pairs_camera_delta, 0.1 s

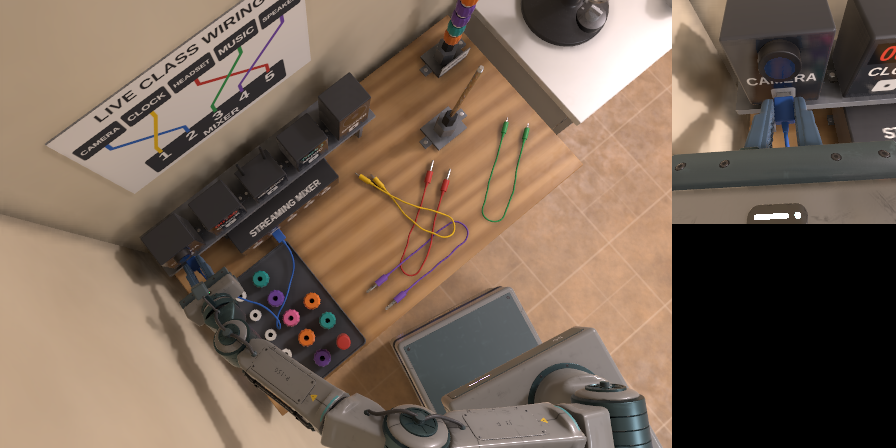R -292 88 1074, -52 -57 64, 78 -62 8, 20. Camera 1206, 0 -15 -99

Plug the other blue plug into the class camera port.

position x=-2 y=-3 z=+1 rotation rx=+0.1 ry=-0.2 rz=-0.1 grip=-20
